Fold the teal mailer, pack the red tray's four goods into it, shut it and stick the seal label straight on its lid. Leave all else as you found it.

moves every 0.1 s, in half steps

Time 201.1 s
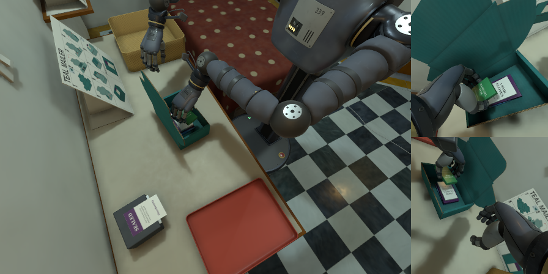C562 R457641414500600500464500407044t515518624i521576625m504576625r487577621l473578610e502596506 L482657365501600500579499561045t515486624i521425625m504427625r488428621l473429609e556601320

L476566529502514502500
L491560509e502524516
L498546500t499488499i500504500m500505499r500502500
L500526498t500496500i500501500m500502500r500501500
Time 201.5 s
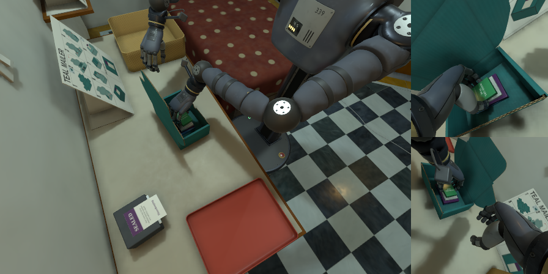C562 R457641414500600500464500407044t515518624i521576625m504576625r487577621l473578610e502596506 L479669369500600500583500556045t515486624i521425625m504427625r487428621l473429609e556606325

Lt500501500i500499500m500499500r500499500l500499500
Lt500502500i500497500m500497500r500498500l500497500
Lt500502500i500496500m500496500r500496500l500496500
Lt500503500i500495500m500495500r500495500l500495500
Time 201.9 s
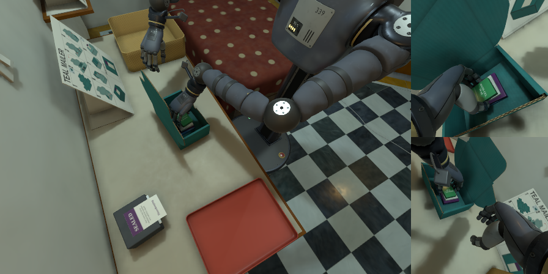C562 R457641414500600500464500407044t515518624i521576625m504576625r487577621l473578610e502596506 L479670369500600500583500556050t515489624i521424625m504425625r487426622l473427609e556607325

Lt500503500i500493500m500491500r500491500l501490500
Lt500501500i500492501m500490501
Lt500499500i500496501m500491501l500495500
Lt500498500i500499500m500493501l499496500
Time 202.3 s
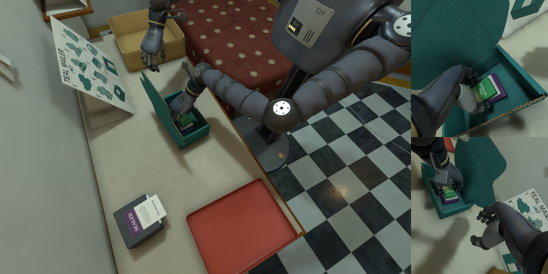C562 R457641414500600500464500407044t515518624i521576625m504576625r487577621l473578610e502596506 L479670369500600500583500556060t515491624i521415626m504415625r487417622l473417609e556607325

Li500502500m500499500
Lm500503500l500498500
L502498500
hold
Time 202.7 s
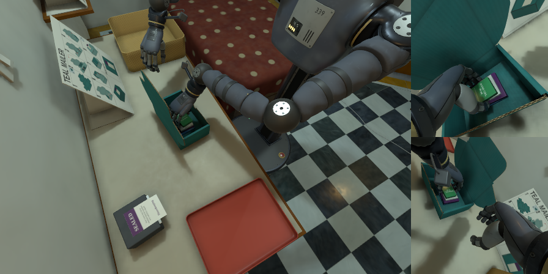C562 R457641414500600500464500407044t515518624i521576625m504576625r487577621l473578610e502596506 L479670368500600500583500556058t515490624i521417626m504415625r487417622l472414609e556607325

Lm500501500
L500496500
R498494498497506496500 L500474498
R494490497493514489500 L503446494t500499500r500501500l500501500
